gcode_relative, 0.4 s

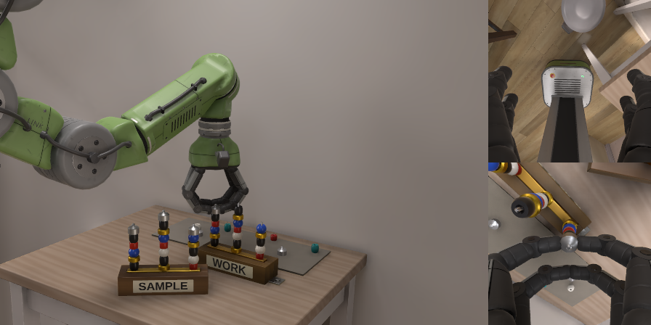R 326 -506 918, 0 0 -100, -10 100 0, 11, tips 19 -14 130, 18 14 129, -18 5 129, -18 -5 129. L 460 -10 987, 0 0 -100, 0 -100 0, 126, tips 18 74 147, 18 -74 147, -18 -74 147, -18 74 147. Base. Camera -658 -377 1253, 96 -18 -23, -18 -98 3

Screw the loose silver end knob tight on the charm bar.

T1 G91 G1 X-0.2 Y-2.5 Z0.6 A-0.1 B0.2 C-6.7 S0.0
